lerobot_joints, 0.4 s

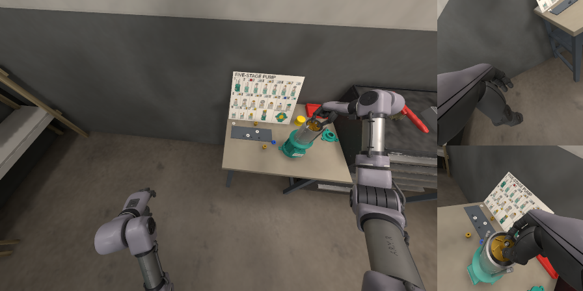R joints 40 43 73 60 -87 -21, 584 -525 1031, -5 16 -99, 96 28 -1, 5, tips 15 32 124, 22 60 125, 5 45 63, -12 43 56, -28 41 51. L joints -15 -8 140 -7 -88 -9, 346 262 915, -1 6 -100, -100 2 1, 59, tips 15 -10 125, 24 -84 126, 5 -84 125, -14 -85 122, -36 -84 109. Torso joints 478. Base. Camera 225 -9 1574, 48 -7 -87, -14 -99 0
{"right_j1.pos": 39.9, "right_j2.pos": 43.2, "right_j3.pos": 73.1, "right_j4.pos": 59.9, "right_j5.pos": -87.1, "right_j6.pos": -20.6, "right_grip.pos": 5, "right_thumb_x.pos": 15.4, "right_thumb_y.pos": 32.1, "right_thumb_z.pos": 123.8, "right_index_x.pos": 21.6, "right_index_y.pos": 59.9, "right_index_z.pos": 124.9, "right_middle_x.pos": 5.0, "right_middle_y.pos": 44.5, "right_middle_z.pos": 62.9, "right_ring_x.pos": -11.8, "right_ring_y.pos": 43.3, "right_ring_z.pos": 56.1, "right_little_x.pos": -27.9, "right_little_y.pos": 40.6, "right_little_z.pos": 50.5, "left_j1.pos": -15.0, "left_j2.pos": -7.7, "left_j3.pos": 140.0, "left_j4.pos": -6.7, "left_j5.pos": -88.3, "left_j6.pos": -8.7, "left_grip.pos": 62, "left_thumb_x.pos": 15.2, "left_thumb_y.pos": -9.7, "left_thumb_z.pos": 124.7, "left_index_x.pos": 23.9, "left_index_y.pos": -84.2, "left_index_z.pos": 125.8, "left_middle_x.pos": 5.0, "left_middle_y.pos": -84.1, "left_middle_z.pos": 125.1, "left_ring_x.pos": -14.2, "left_ring_y.pos": -84.9, "left_ring_z.pos": 121.6, "left_little_x.pos": -35.9, "left_little_y.pos": -84.3, "left_little_z.pos": 109.4, "t1.pos": 478.0, "forward.pos": 0.0, "left.pos": 0.0, "turn_left.pos": 0.0}

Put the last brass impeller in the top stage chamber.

{"right_j1.pos": 39.9, "right_j2.pos": 43.1, "right_j3.pos": 72.5, "right_j4.pos": 60.1, "right_j5.pos": -87.0, "right_j6.pos": -21.7, "right_grip.pos": 0, "right_thumb_x.pos": 19.5, "right_thumb_y.pos": 52.1, "right_thumb_z.pos": 116.8, "right_index_x.pos": 20.6, "right_index_y.pos": 40.9, "right_index_z.pos": 116.9, "right_middle_x.pos": 5.0, "right_middle_y.pos": 44.6, "right_middle_z.pos": 62.8, "right_ring_x.pos": -11.7, "right_ring_y.pos": 43.3, "right_ring_z.pos": 56.1, "right_little_x.pos": -27.6, "right_little_y.pos": 40.7, "right_little_z.pos": 50.5, "left_j1.pos": -14.9, "left_j2.pos": -7.7, "left_j3.pos": 140.0, "left_j4.pos": -6.7, "left_j5.pos": -88.3, "left_j6.pos": -8.7, "left_grip.pos": 62, "left_thumb_x.pos": 15.3, "left_thumb_y.pos": -9.4, "left_thumb_z.pos": 124.7, "left_index_x.pos": 23.6, "left_index_y.pos": -84.4, "left_index_z.pos": 125.8, "left_middle_x.pos": 5.0, "left_middle_y.pos": -84.2, "left_middle_z.pos": 125.1, "left_ring_x.pos": -14.4, "left_ring_y.pos": -84.6, "left_ring_z.pos": 121.6, "left_little_x.pos": -35.5, "left_little_y.pos": -84.4, "left_little_z.pos": 109.4, "t1.pos": 478.0, "forward.pos": 0.0, "left.pos": 0.0, "turn_left.pos": 0.0}
